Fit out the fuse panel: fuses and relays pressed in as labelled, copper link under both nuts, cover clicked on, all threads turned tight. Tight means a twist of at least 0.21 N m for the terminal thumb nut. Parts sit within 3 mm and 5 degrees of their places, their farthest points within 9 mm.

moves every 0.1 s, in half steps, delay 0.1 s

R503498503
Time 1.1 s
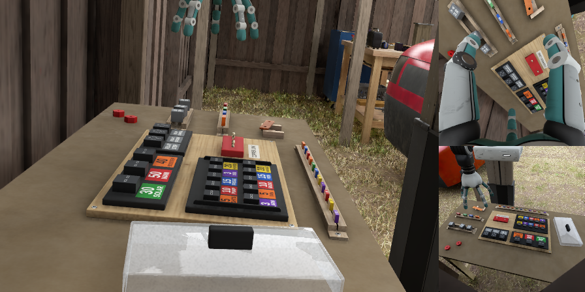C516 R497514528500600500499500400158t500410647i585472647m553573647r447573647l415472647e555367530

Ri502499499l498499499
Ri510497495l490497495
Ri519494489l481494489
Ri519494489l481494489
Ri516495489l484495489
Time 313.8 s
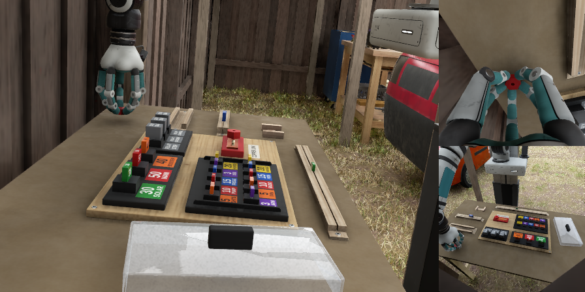C516 R444561553500600500524500403023t500481647i520494647m512517646r489516647l483495646e528442536

R524426479500484500500
R545448460501470499500
R560472447501464499500
R564488443500462500500
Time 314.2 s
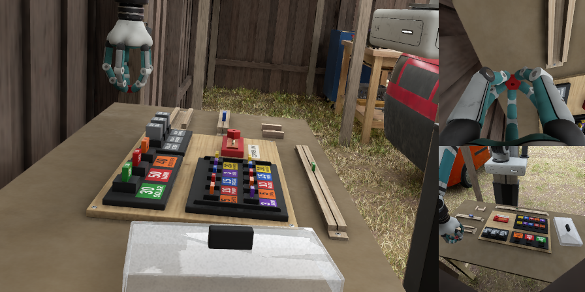C516 R452550546500600501541501409023t500481647i520494647m512516646r489515647l483494646e534427532

R567498440499462499500
R567498440499462499500
R567498440500462500500
R566498441500464500500
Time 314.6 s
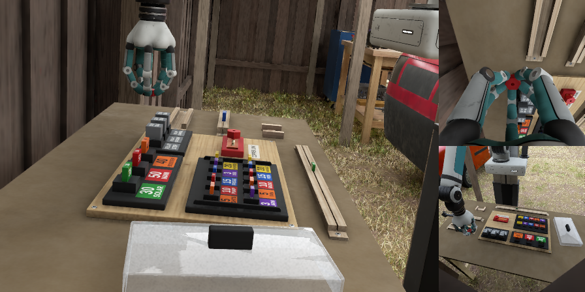C516 R466550533500600500565501424023t500481647i520494647m512516646r489515647l483494646e540416526

R567498440499464499500
R567498440499462499500
R567498443500462500500
R567500443500462500500
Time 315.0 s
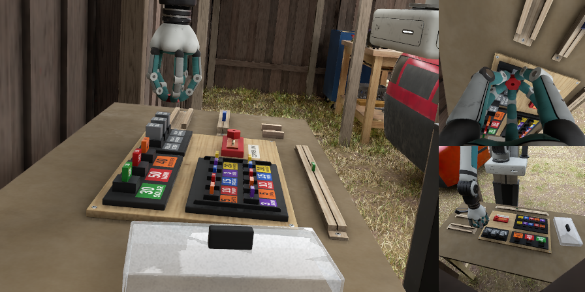C516 R480550520500600501583500445023t500481647i520494647m512516646r489515647l483494646e546409519

R567498440499462499500
R567498440499462499500
R566498441499464499500i481504489m490484490r512486490l515505491
R567498443500464500500
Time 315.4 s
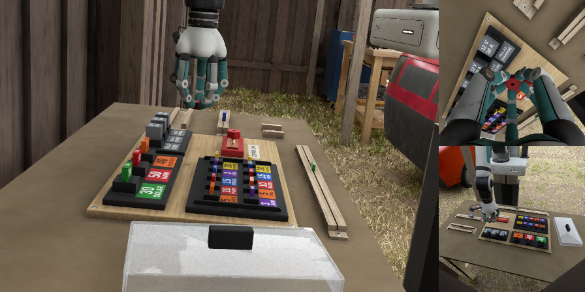C516 R494550506500600500595500470023t500481647i520494647m512516646r489515647l483494646e552403513

R567500443500462500500
R566504444499462499500
R553518454499468499500
R539534466499474499500
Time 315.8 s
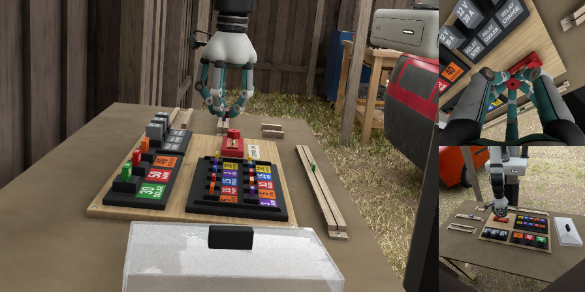C516 R507551494500600501600500496023t500481647i520494647m512516646r490516647l483495646e557400506

R522540483499484499500
R510534496
R503520503499500501500
R503510503
